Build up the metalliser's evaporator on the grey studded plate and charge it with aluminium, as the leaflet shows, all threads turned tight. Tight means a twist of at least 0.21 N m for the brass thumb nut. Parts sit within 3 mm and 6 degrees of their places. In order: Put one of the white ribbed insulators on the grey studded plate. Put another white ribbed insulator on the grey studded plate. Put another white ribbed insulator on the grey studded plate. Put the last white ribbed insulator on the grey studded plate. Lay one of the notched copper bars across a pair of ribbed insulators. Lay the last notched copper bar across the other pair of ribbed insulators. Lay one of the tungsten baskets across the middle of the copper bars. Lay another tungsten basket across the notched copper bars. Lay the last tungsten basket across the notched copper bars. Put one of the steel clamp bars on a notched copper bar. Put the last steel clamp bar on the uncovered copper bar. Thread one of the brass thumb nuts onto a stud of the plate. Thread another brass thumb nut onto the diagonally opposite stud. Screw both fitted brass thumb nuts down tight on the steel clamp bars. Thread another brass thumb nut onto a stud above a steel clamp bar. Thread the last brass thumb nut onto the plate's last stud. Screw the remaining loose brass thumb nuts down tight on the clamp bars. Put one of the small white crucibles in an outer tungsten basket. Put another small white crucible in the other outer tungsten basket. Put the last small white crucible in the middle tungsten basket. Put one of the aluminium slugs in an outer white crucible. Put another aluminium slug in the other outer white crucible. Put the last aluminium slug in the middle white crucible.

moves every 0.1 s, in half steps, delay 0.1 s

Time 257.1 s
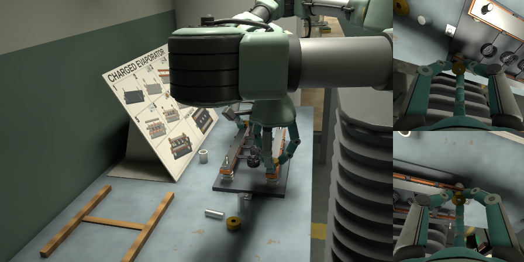C523 R527589472500600500562500578024t500480646i519506645m486513645e568515527 L535589414500600500451500587023t500520646i514487646m481494646e504521353

Ri481499492m510485492 Li491516493m517500493
Ri482497492m512488492 Li488513492m515503493
hold
Rt500513494i483493492m516489491 Lt500488495i485512491m514506493
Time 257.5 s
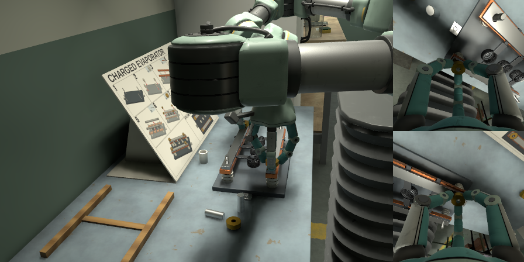C523 R527590472500600500537500593023t500480646i516509645m483509646e568515527 L535590415500600500428500569023t500520646i518490646m484490645e504524352

R504496498500508500500t500516492i480491489m518487488 L499498497500508500500t500483492i478516486m520509489
R504496498500520500500 L499498497500520500500t500482491i477516485m521510488
R504496498500530500500t500515493m518487489 L499498497500530500500
R504496498500534500500i481493490 L502496497500534500500
R504496498500534500500 L502496497502534501500
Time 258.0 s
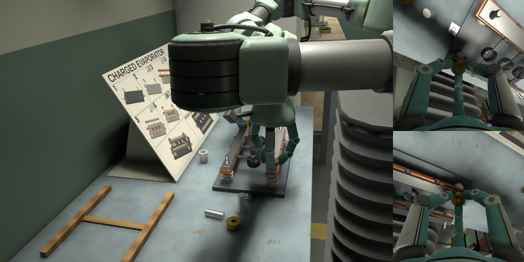C523 R527589472500600500545500589023t500480646i517508645m484510645e568515527 L535590415501600500434501575022t500519646i516489646m484491645e504523352

R504496498500534500500 L501498498502534501500i480519485m523508487
R504496498500534500500i479496490m515484490 L501498498500536500500
R504496498500536500500 L501496498500536500500i482520486m524505487
R504496498500530500500i478498490m513482490 L503496499500530500500
